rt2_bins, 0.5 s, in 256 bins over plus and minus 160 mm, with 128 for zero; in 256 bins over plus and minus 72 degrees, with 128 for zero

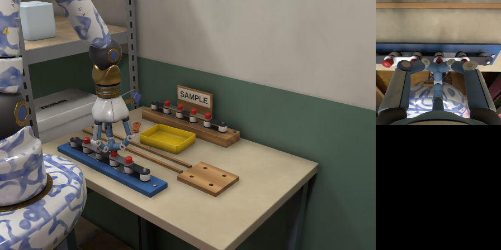R 339 13 63, 1 1 -100, -50 -87 -1, 0, tips 0 -7 131, 5 4 132, -7 3 131. Base. Camera -257 -718 536, 71 58 -40, 63 -77 0

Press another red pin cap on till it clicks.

0 128 168 130 128 128 128 255 128 129 129 128 128 129 128 128 130 128 128 128
